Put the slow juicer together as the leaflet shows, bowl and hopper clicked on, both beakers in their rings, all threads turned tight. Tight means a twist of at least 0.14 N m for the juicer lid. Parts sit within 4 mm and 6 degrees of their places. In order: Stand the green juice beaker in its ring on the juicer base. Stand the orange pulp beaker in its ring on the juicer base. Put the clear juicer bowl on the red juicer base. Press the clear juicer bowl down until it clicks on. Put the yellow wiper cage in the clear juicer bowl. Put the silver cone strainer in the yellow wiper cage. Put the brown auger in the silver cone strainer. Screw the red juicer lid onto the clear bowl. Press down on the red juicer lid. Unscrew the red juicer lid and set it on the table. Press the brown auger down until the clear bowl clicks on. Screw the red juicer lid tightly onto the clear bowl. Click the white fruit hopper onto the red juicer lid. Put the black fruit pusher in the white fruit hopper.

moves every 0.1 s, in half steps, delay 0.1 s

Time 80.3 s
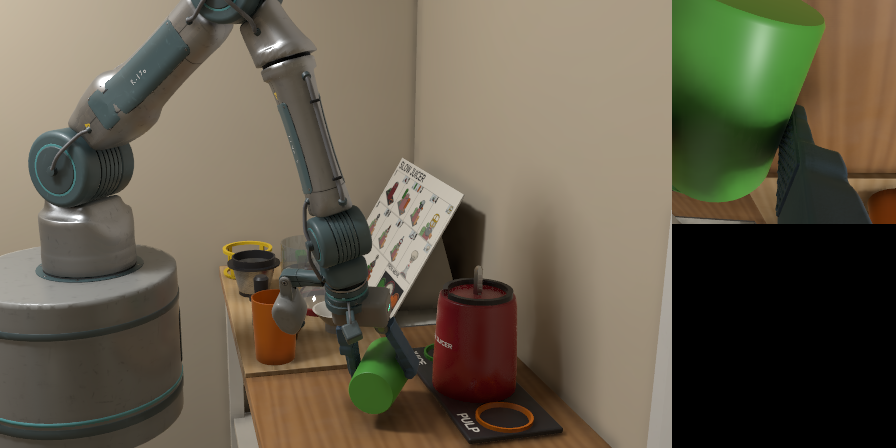C514 R510636547514595529404506527075e465488545

R498510501
R496510501
R496508501
R496508501
R498508501
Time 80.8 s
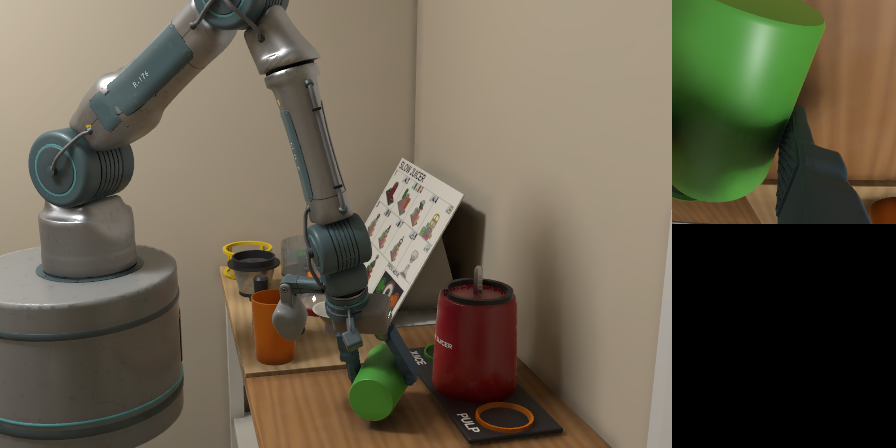C514 R510639547514595529404506527075e466490544

R498508501
R496508501
R496508501
R498504501
R498502501
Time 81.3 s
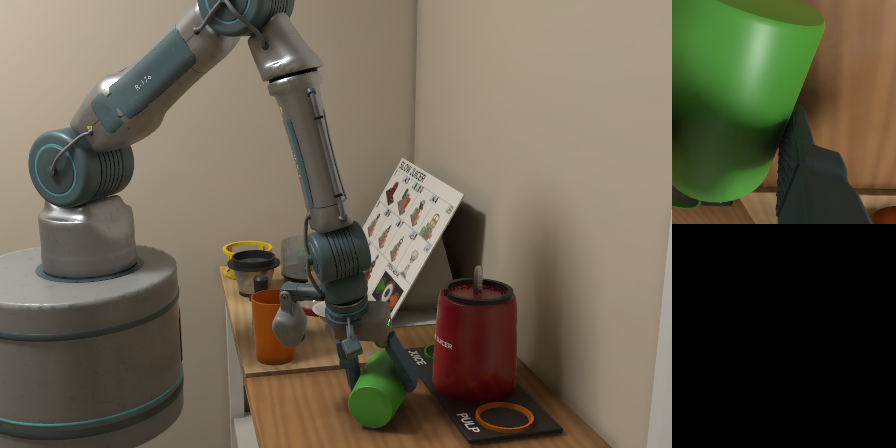C514 R510642547514595529404506527075e468492543

R496502501
R496502501
R498502501
R498502501
R496498501
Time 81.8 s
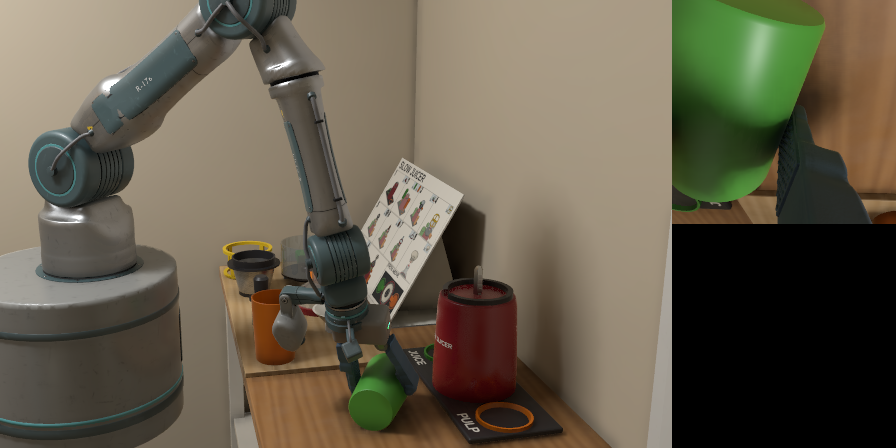C514 R510643547514595529404506527075e469493543

R496496501500500500500
hold
hold
hold
hold
R498498500500500500515
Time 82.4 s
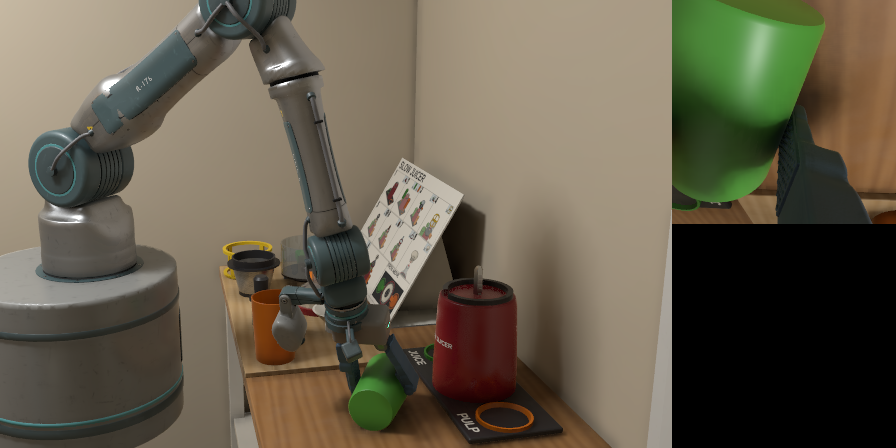C514 R510643547514595529404506527075e468493543

hold
hold
hold
hold
R496498501
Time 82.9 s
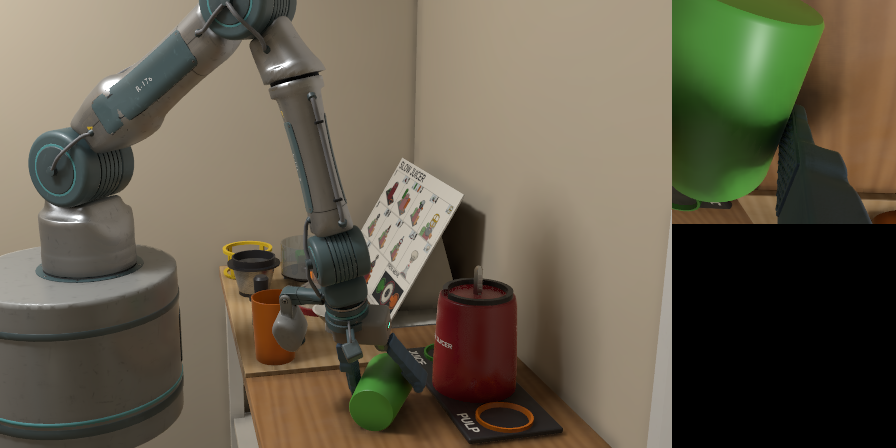C514 R510643547514595529404506527090e469493543

R494498501
hold
hold
hold
R492496502
R490492502498500500500
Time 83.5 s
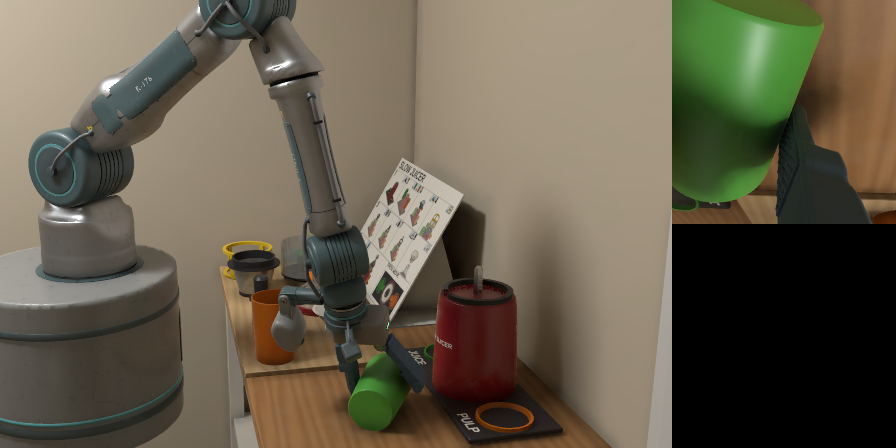C514 R510643547514595529404506526090e468493543

R490478502490500502500
R493464504481500507500
R496452507473502509500
R496448509470502510500
R501446512468502511500
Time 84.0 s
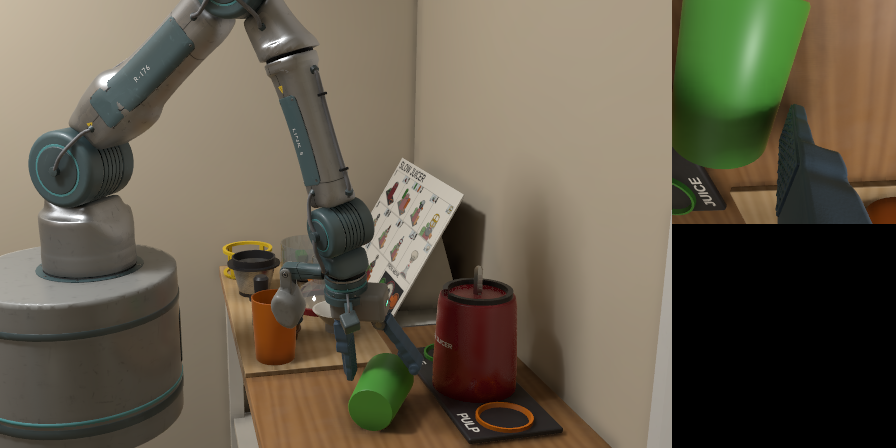C514 R508635548509598515404505527090e465486550

R504450514466502511500
R504458514466502511500
R503466512470502510500
R502480506481502507500
R498490501492502502500
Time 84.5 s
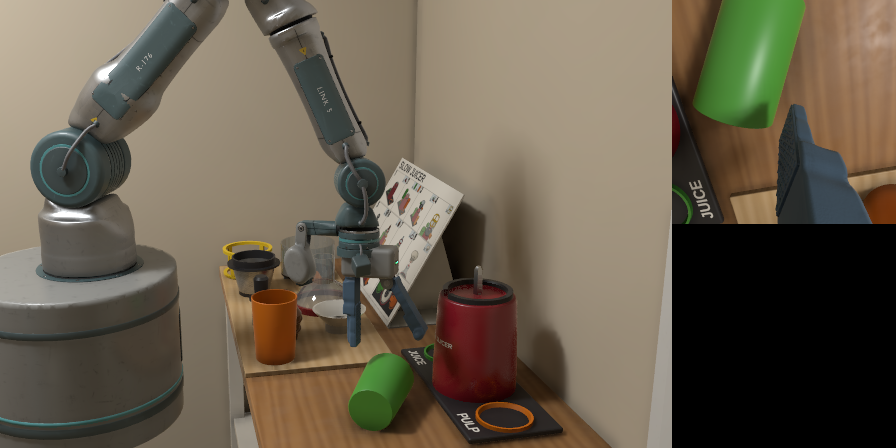C514 R509624552500599488404503527090e461478566

hold
hold
R499498511490500503460
R504498520481500508460
R505500526472502510460
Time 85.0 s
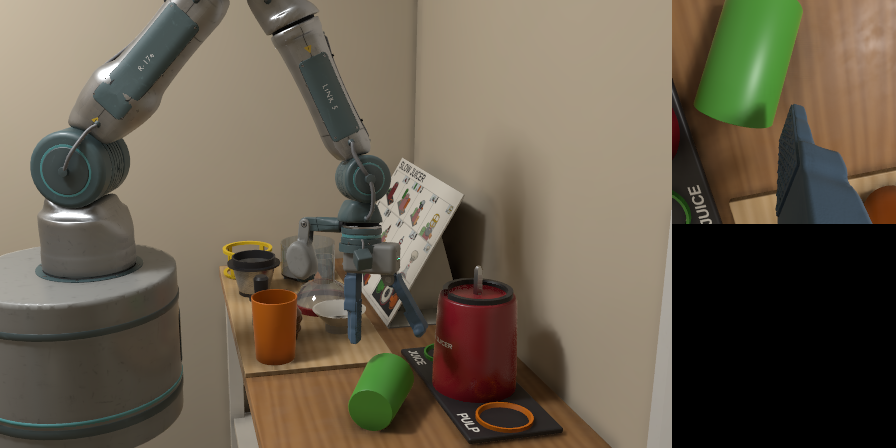C514 R509624553498598482404503527090e462479568

R507502525468502511500
R505504526465502510460
R505506525465502510477
R505508524467502510500
R505510522469502509500
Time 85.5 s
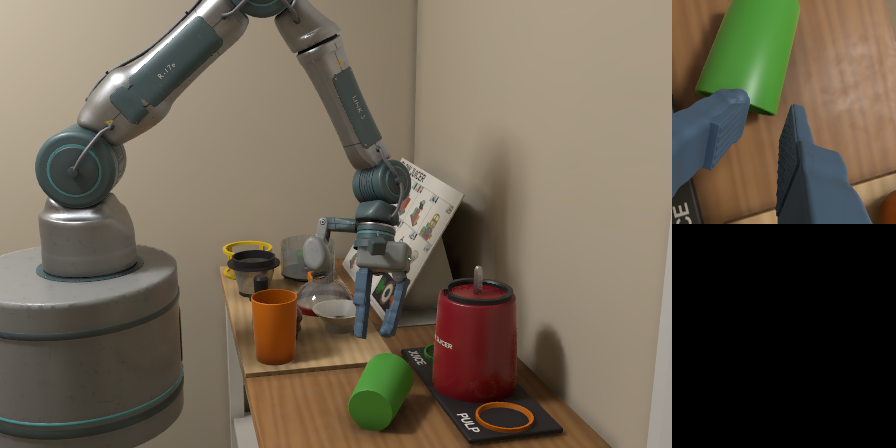C514 R512626560487588455404501529026e470486582

R503514518471502509500
R500514515473502508500
R499514511477500507500
R497514505481500506500
R498514501483500506500
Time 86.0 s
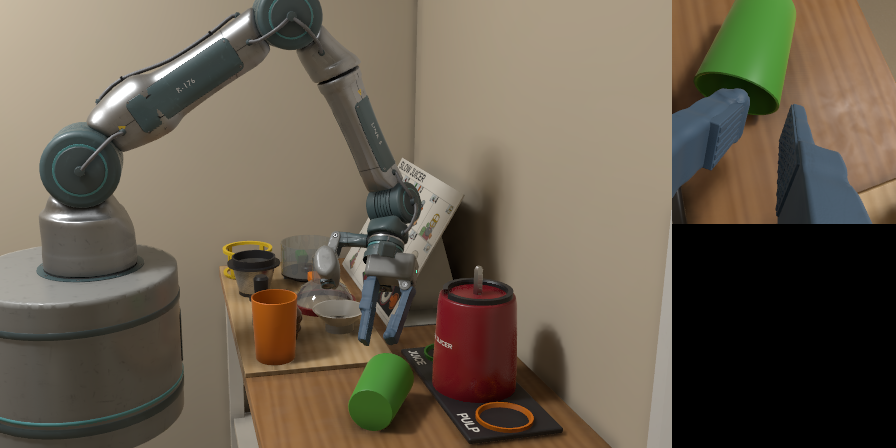C514 R513630564480574436405500530026e478498594

R497510499487502504500
R496504501492500502500
hold
hold
hold
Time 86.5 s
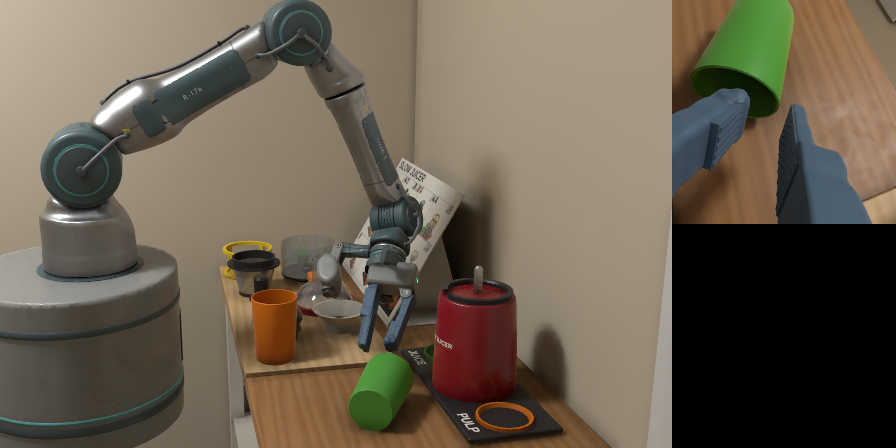C514 R513632564478568430405500530026e482505598

R494508496
R488518489498500501500
R484526478
R486528471
R488526470
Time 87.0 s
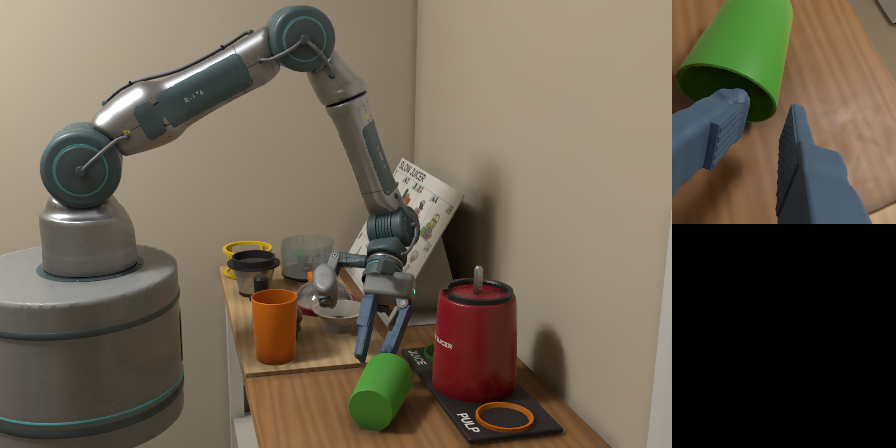C514 R511636560477567429405500530026e483507597

R491524471
R493518479
R498510486
R499504492
hold
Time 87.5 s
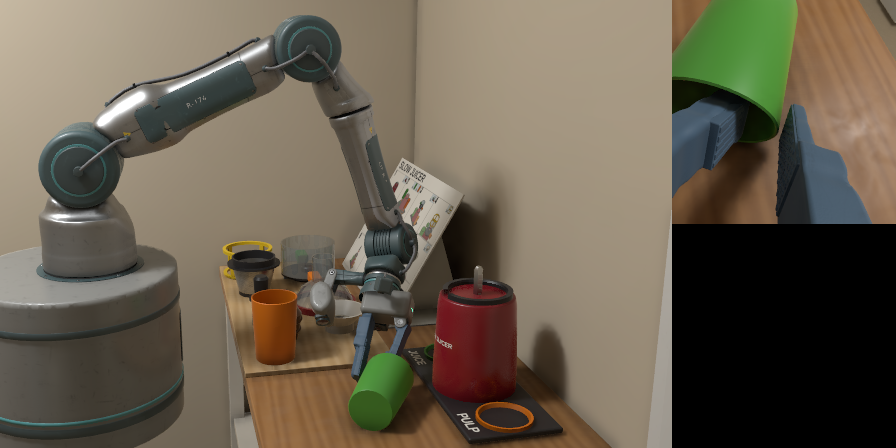C514 R510642554477567429405500530026e486511593

hold
hold
R498496501500500500474
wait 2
R496498501
hold
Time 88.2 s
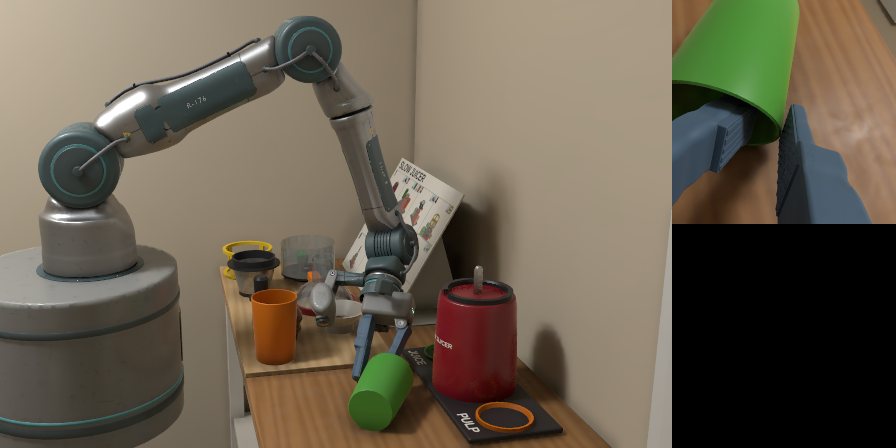C514 R510642554477567430405500530010e486511593

hold
hold
hold
R498486501
R497472503502500499500
R493454511511504494500
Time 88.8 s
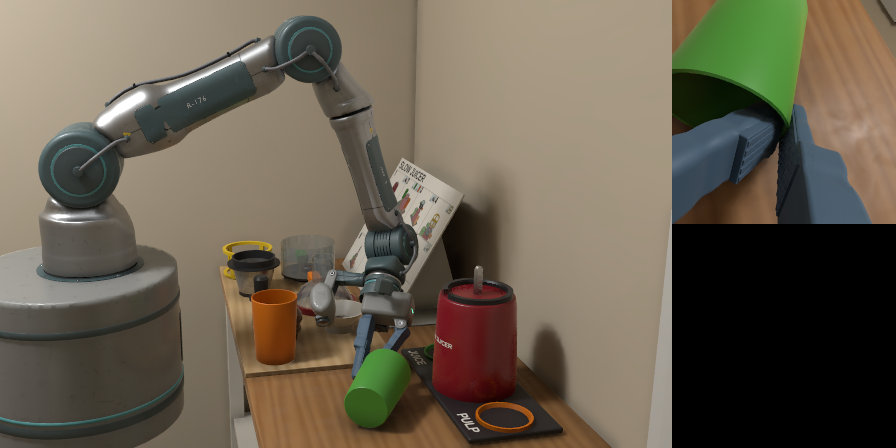C514 R510641554477567430405500530002e486511593

R490442520520508491500
R491438530528510489500
R495442540532512489500
R502448544534512487500
R508454546535512484500
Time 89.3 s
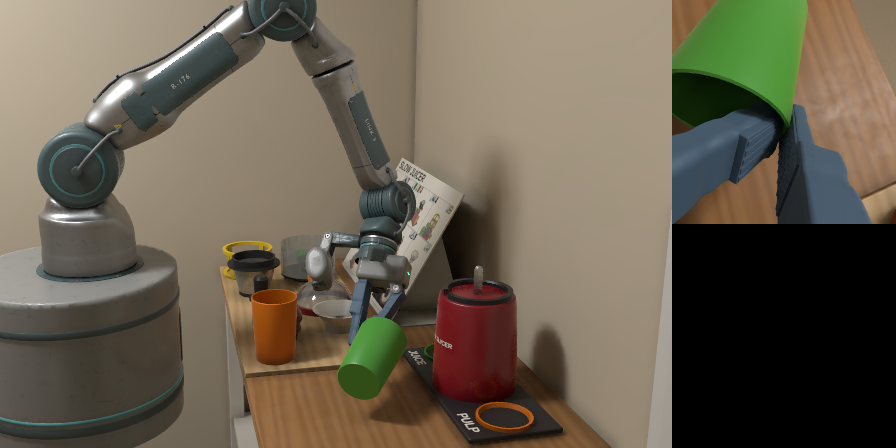C514 R509628560479581445407501536002e475493588

R512460549534512483500
R514464551534512483500
R517470550533512482500
R521474550534512483500
R522476550534510482500
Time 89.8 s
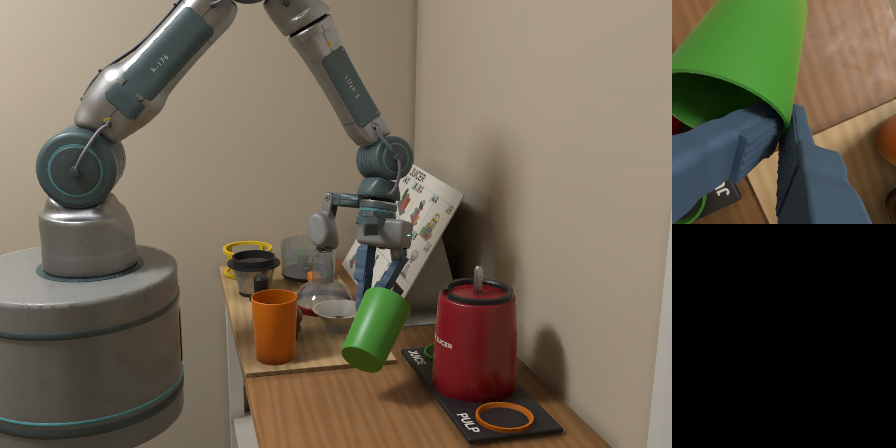C514 R513618573489596474411502546002e463480583

R524478551533510481500
R526480552532512479500
R529484552531512479500
R532486551531512478500
R535488549532512476500
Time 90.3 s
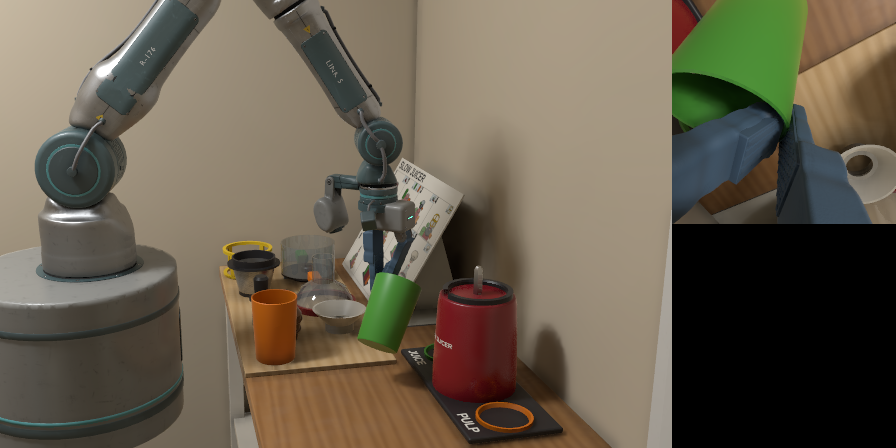C514 R520613586505600503417502556002e457475580

R539488548532510475500
R543492548531510478500
R548496544530510477500
R554500539529512475500
R556508527525510477500
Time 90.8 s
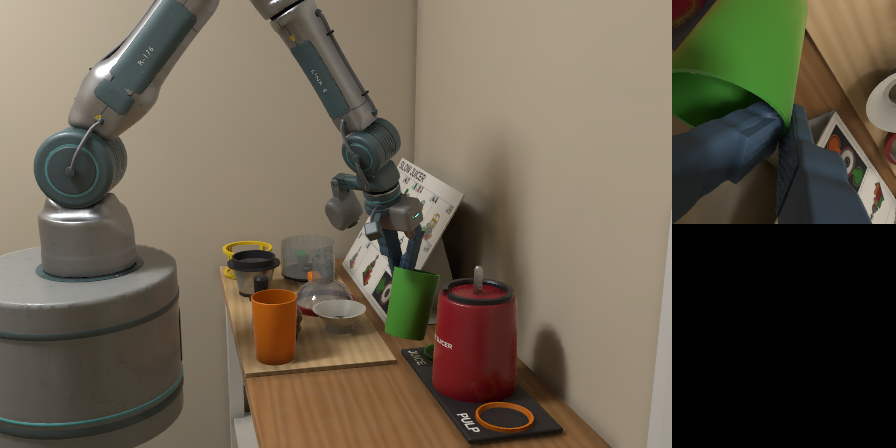C514 R531611598526593528423502564002e457475578

R557512517523510478500
R551514503518508481500
R539514492513506485500
R520508492
hold
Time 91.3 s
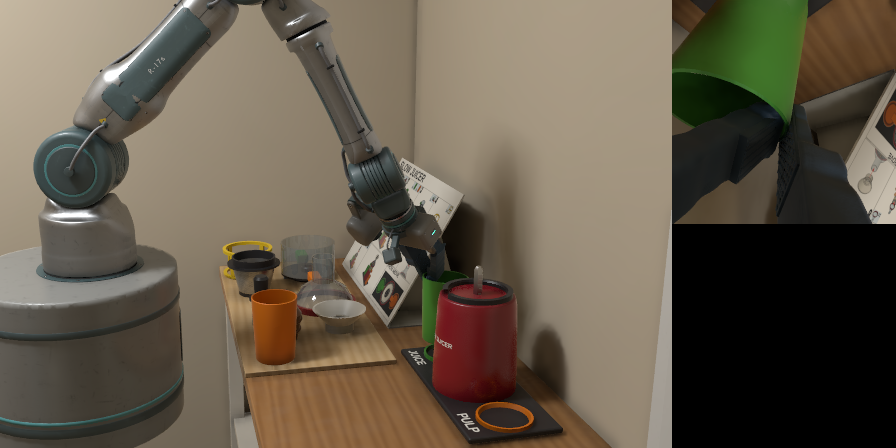C514 R545615601543580541429503570002e466482575

R497498503501500499500
R496498501
hold
hold
hold
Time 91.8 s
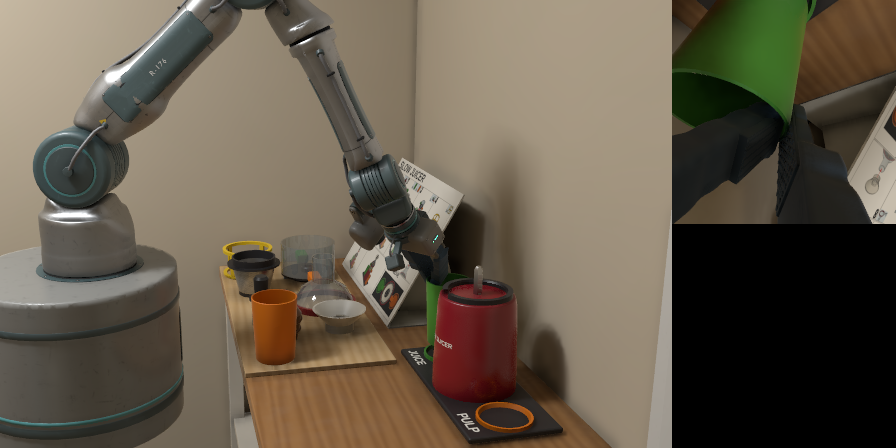C514 R546615600545579542429502571002e467483574

R499506501499500499500
R499516501
R499522501
R497522500
R497518500
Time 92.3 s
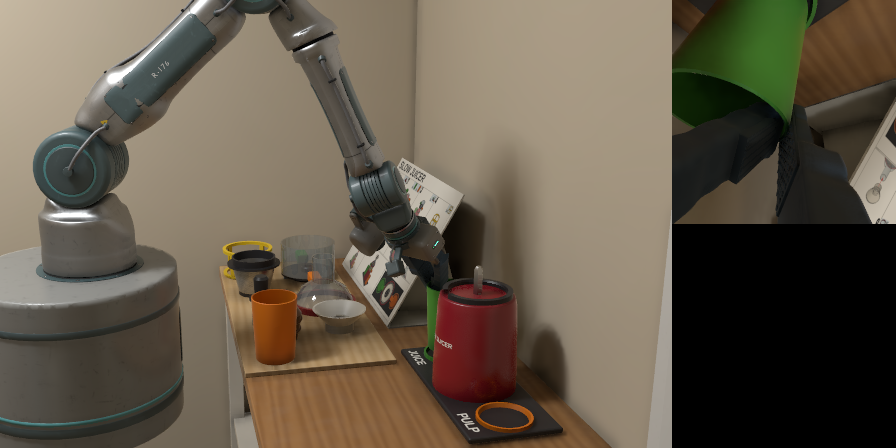C514 R546619600545579542429503571002e469485574

R497514500
R497506500
hold
hold
R497498500500500500500
hold
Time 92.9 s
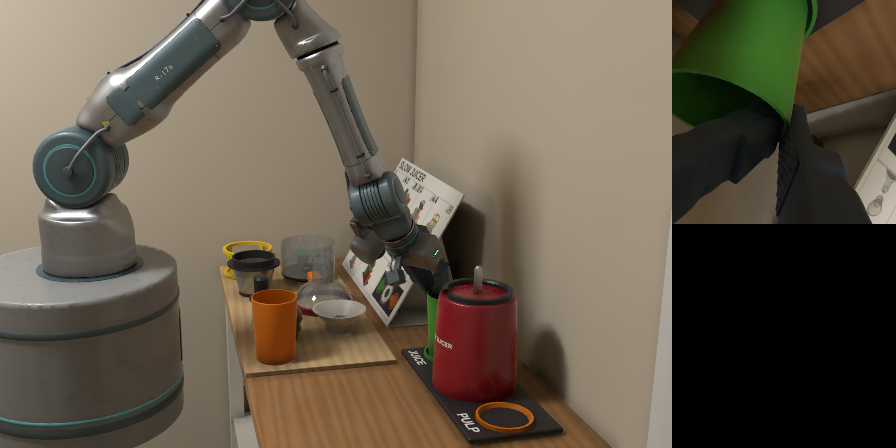C514 R546622600545579542429503571002e471487574

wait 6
R497498500500500500516
hold
hold
hold
R496496501
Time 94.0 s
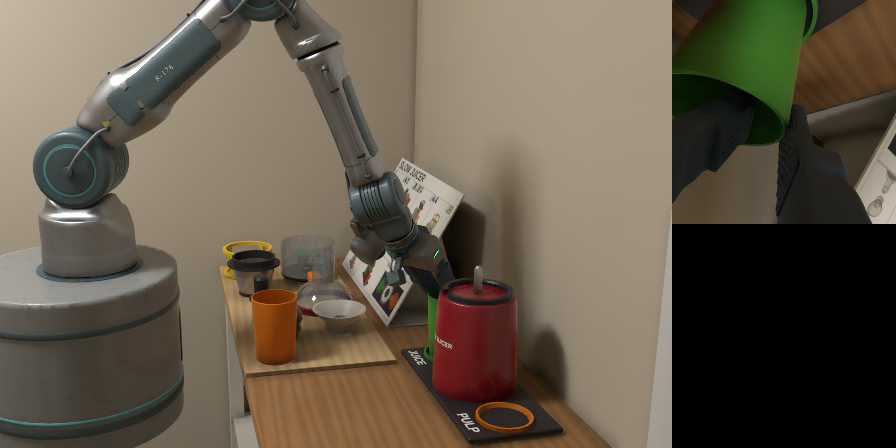C514 R546622600545579542429503571022e471487574

R491492503
R487488504
R482474498
R478462488
R475452482499500501500
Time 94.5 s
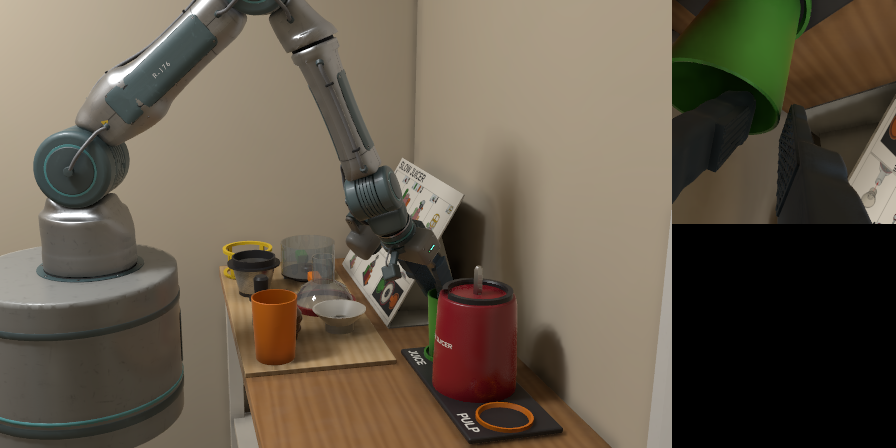C514 R544618600545579542429503571022e469485574

R475442480499502501500
R476424478494512506500
R472410474490520510500
R457416475487524513500
R445430475487526515500
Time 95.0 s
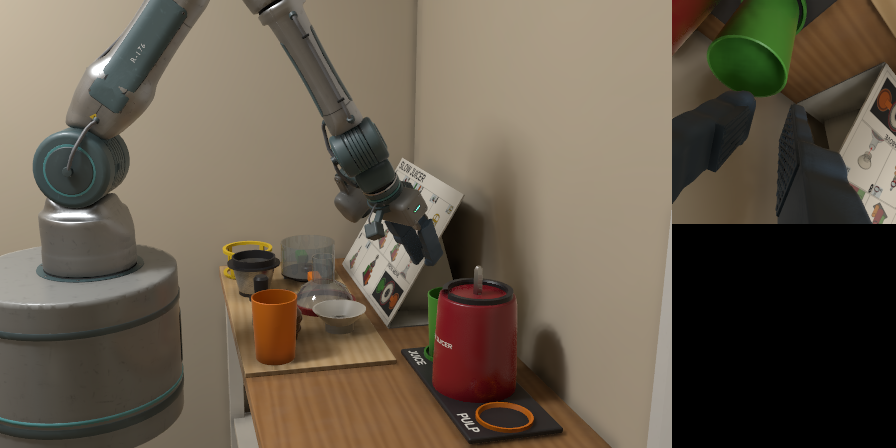C514 R538600594545583534436503577022e453472574

R434452477487528515500
R424470481488528516500
R418488486491528518500
R416500489490530520500
R412510492491532520500
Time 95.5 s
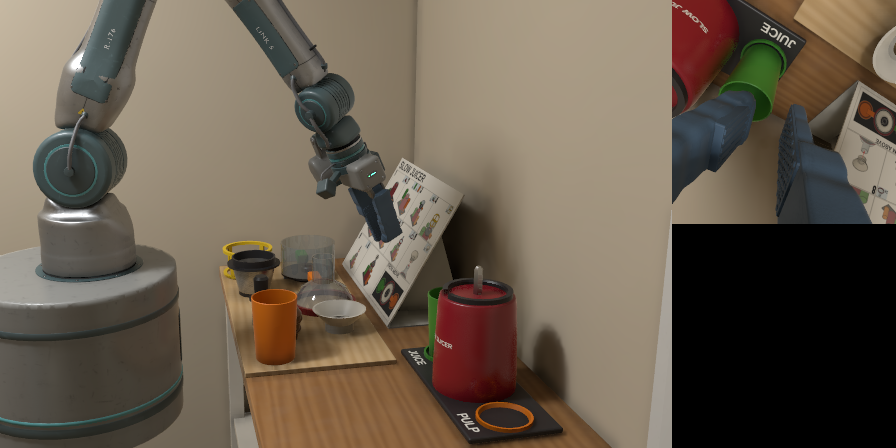C514 R519591588539591515457504590022e433461577

R409518496490532522500
R406524500491532522500
R406532503493534523500
R407538508496534524500
R407544516497534524500
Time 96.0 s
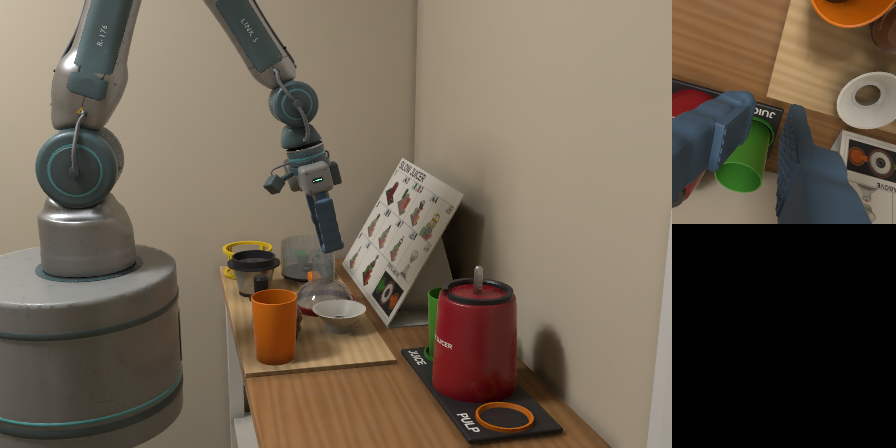C514 R496598588522597499484505599022e425459580

R410550524499534524500
R417556536500532522500
R431556545502526520500
R456544546501518514500
R479528538501512510500
